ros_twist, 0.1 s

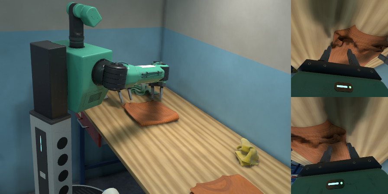R 700 -64 858, -28 -26 -93, 89 -44 -14, 53. L 506 42 860, 0 -37 -93, 92 -36 15, 54. Base. Camera -1029 -1270 1696, 74 56 -37, 62 -78 6

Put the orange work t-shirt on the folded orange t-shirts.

right_twist: {linear: {x: -0.013, y: -0.018, z: -0.070}, angular: {x: 0.00, y: 0.00, z: 0.00}}
right_gripper: {position: 0.053}
left_twist: {linear: {x: -0.013, y: -0.018, z: -0.070}, angular: {x: 0.00, y: 0.00, z: 0.00}}
left_gripper: {position: 0.054}
cmd_vel: {linear: {x: 0.000, y: 0.000}, angular: {z: 0.00}}
